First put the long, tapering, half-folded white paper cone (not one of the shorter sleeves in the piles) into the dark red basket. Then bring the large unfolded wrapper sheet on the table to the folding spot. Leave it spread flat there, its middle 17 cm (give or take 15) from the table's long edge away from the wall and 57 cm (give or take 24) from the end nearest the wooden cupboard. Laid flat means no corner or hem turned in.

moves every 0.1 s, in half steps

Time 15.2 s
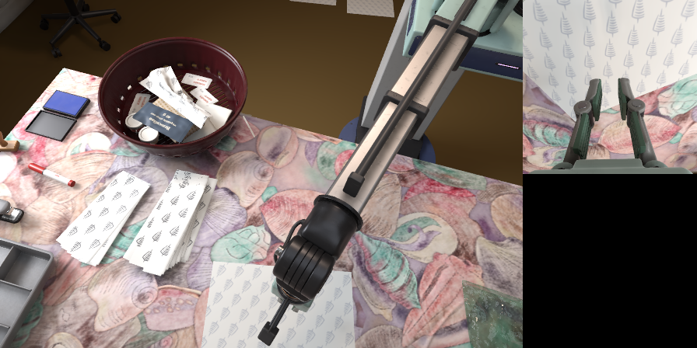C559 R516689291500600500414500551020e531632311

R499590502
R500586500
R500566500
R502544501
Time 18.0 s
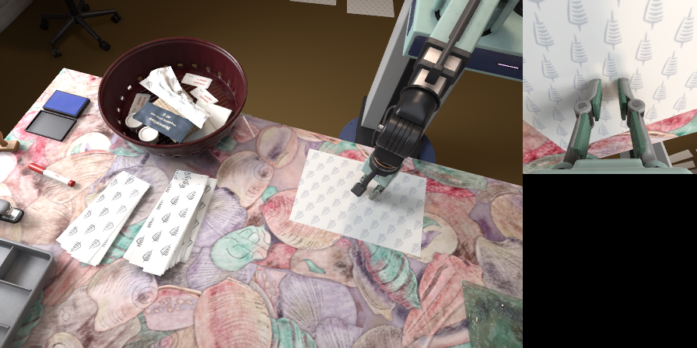C559 R572706363500600500428500569020e585645383

R502472501
R502436501500500500525
R500398500
R500380500500500500540
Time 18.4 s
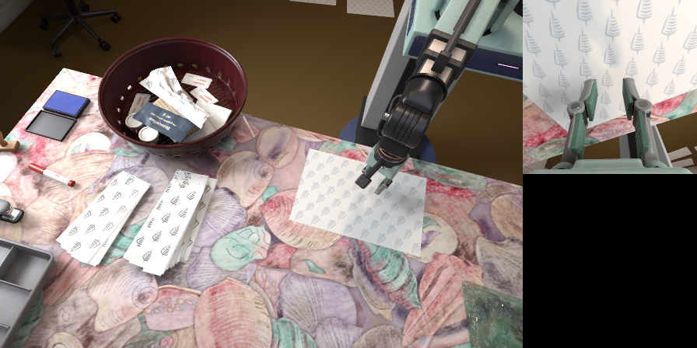C559 R572695363500600500428500569043e586638384

R500372500500500500540
R500370500500500500540
R500376500500500500525
R500390500
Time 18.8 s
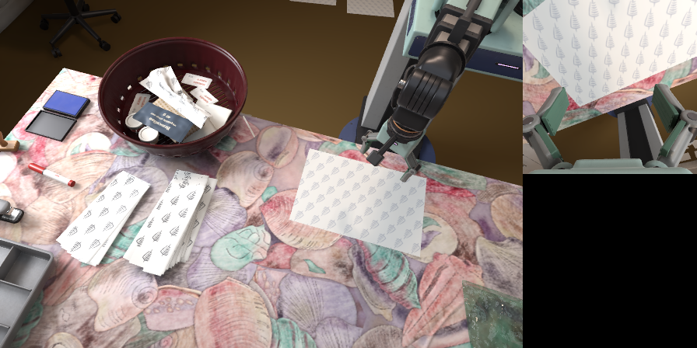C559 R572673363500600499428500569096e586620384

R500426500
hold
R500490500
hold
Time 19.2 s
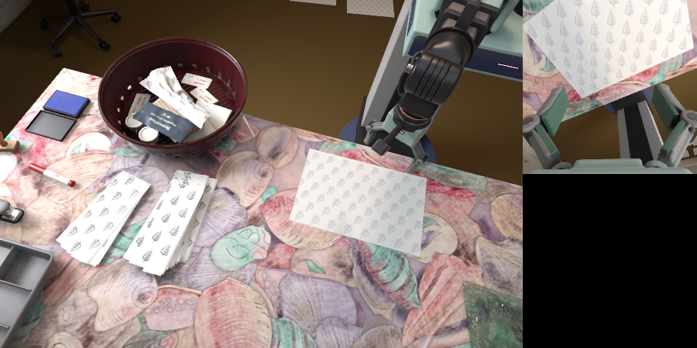C559 R572666363500600500428500569096e586612384

hold
hold
hold
hold
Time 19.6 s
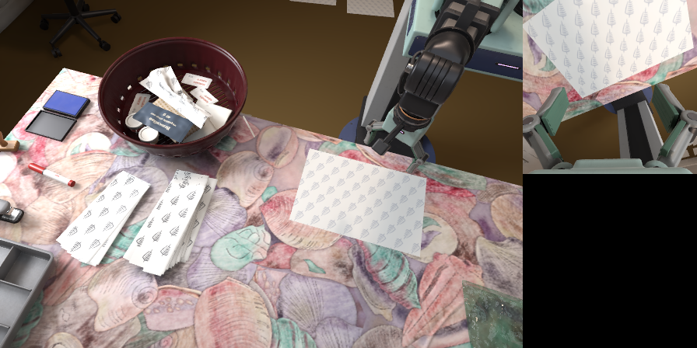C559 R572666363500600500428500569096e586612384

hold
hold
hold
hold
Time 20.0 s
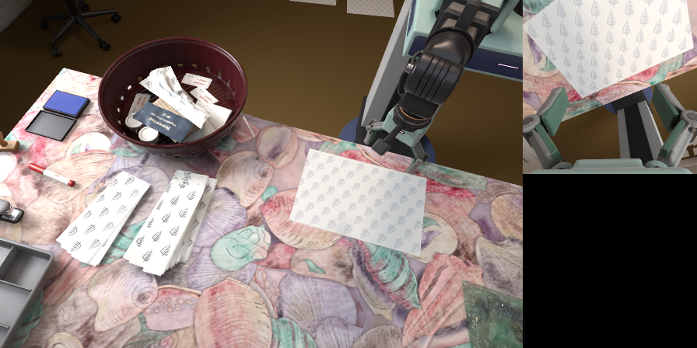C559 R572666363500600500428500569096e586612384

done
